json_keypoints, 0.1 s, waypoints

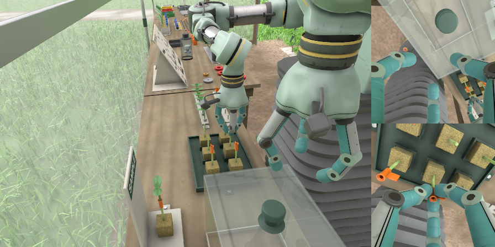R 365 -5 118, 0 0 -100, -10 -99 0, 5, tips 0 -10 147, 9 5 146, -9 6 147. L 346 335 289, 0 0 -100, 100 1 0, 54, tips 0 35 147, 30 -18 147, -31 -17 147. Base. Camera 520 596 539, -3 -84 -54, -99 8 -7
{"right": {"points": [365.6, -5.0, 238.1, 366.5, 7.2, 118.1, 364.0, -17.5, 118.2], "thumb": [0.0, -10.0, 147.1], "index": [9.1, 4.9, 146.4], "middle": [-9.2, 5.8, 147.1]}, "left": {"points": [345.9, 334.5, 408.7, 383.0, 335.0, 288.7, 309.1, 334.1, 288.7], "thumb": [0.0, 34.7, 146.8], "index": [30.1, -17.7, 146.9], "middle": [-30.8, -17.1, 147.0]}, "base": [0.0, 0.0, 0.000]}

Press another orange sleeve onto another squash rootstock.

{"right": {"points": [365.9, -3.8, 233.3, 366.7, 5.8, 113.2, 364.2, -14.0, 113.3], "thumb": [0.0, -4.4, 144.4], "index": [3.3, 2.3, 144.0], "middle": [-2.7, 0.5, 143.4]}, "left": {"points": [346.7, 334.0, 409.1, 383.5, 334.4, 288.9, 309.2, 334.0, 289.2], "thumb": [0.0, 34.9, 146.9], "index": [30.0, -17.7, 147.0], "middle": [-31.6, -17.8, 146.4]}, "base": [0.3, 0.2, 0.000]}
